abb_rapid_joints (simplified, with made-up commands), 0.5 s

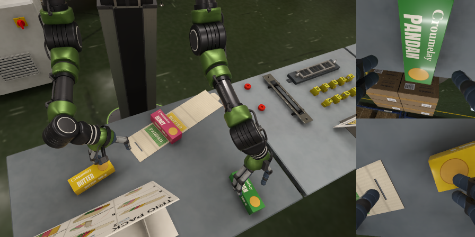R joints -1 10 79 50 -97 80, 504 -102 81, -2 19 -98, 22 -96 -19, 91, tips 0 -55 145, 12 53 146, -12 53 147. L joints 8 25 58 -37 -65 -68, 690 356 79, 44 -5 -90, -15 98 -13, 92, tips 0 55 145, 12 -54 147, -12 -54 147. Torso joints 816. Base. Camera 901 0 857, -55 16 -82, 17 98 8
T_ROB_R: MoveAbsJ [-1.1,9.7,78.8,50.3,-97.3,80.2], v10, fine, tool0;
T_ROB_R: g_MoveTo 91.4;
T_ROB_R: Set_thumb [0.0,-55.0,145.4];
T_ROB_R: Set_index [11.5,53.4,146.4];
T_ROB_R: Set_middle [-11.5,53.5,146.6];
T_ROB_L: MoveAbsJ [8.4,24.6,57.7,-37.4,-64.9,-67.8], v10, fine, tool0;
T_ROB_L: g_MoveTo 91.9;
T_ROB_L: Set_thumb [0.0,54.8,145.4];
T_ROB_L: Set_index [11.5,-54.2,146.5];
T_ROB_L: Set_middle [-11.5,-54.2,146.5];
Set_torso [815.8];
Set_base [0.0,0.0,0.0];

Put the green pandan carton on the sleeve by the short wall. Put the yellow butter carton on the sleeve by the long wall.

T_ROB_R: MoveAbsJ [4.6,8.5,80.6,48.8,-80.3,109.5], v100, fine, tool0;
T_ROB_R: g_MoveTo 91.8;
T_ROB_R: Set_index [11.5,53.6,146.3];
T_ROB_R: Set_middle [-11.5,53.6,146.5];
T_ROB_L: g_MoveTo 92.1;
T_ROB_L: Set_thumb [0.0,55.1,145.4];
T_ROB_L: Set_index [11.5,-53.7,146.1];
T_ROB_L: Set_middle [-11.5,-53.7,146.1];
Set_base [0.2,0.1,0.0];
